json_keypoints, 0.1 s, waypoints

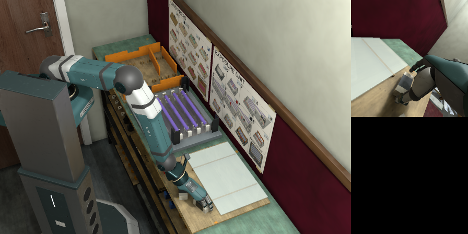R -31 -609 864, 20 -20 -96, -48 -87 9, 53, tips 15 0 124, 15 93 126, 7 44 74. Base. Camera -989 -807 2225, 70 22 -68, 31 -95 0
{"arm": {"points": [-54.9, -584.5, 979.1, -13.6, -577.2, 860.9, -49.0, -640.9, 867.2], "thumb": [15.1, 0.2, 124.5], "index": [15.1, 93.1, 125.7], "middle": [6.7, 43.5, 74.4]}, "base": [0.0, 0.0, 0.000]}

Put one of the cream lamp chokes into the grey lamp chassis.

{"arm": {"points": [-54.7, -584.1, 971.3, -13.3, -576.8, 853.1, -48.8, -640.6, 859.5], "thumb": [15.1, 1.7, 124.4], "index": [15.2, 93.3, 125.7], "middle": [6.7, 43.5, 74.5]}}
